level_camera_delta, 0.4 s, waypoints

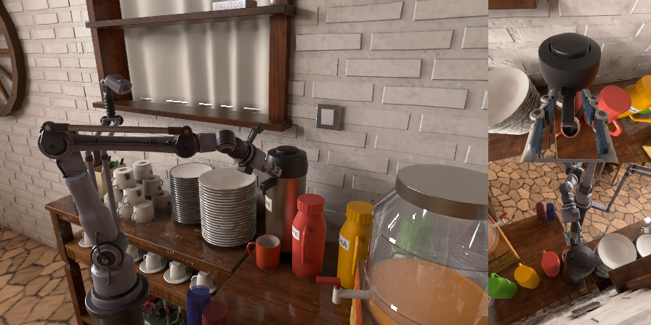R 74 355 927, 52 57 63, 77 0 -64, 45. Camera 1541, 0 34 94, 100 1 0

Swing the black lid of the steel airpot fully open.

R504504508500501500500
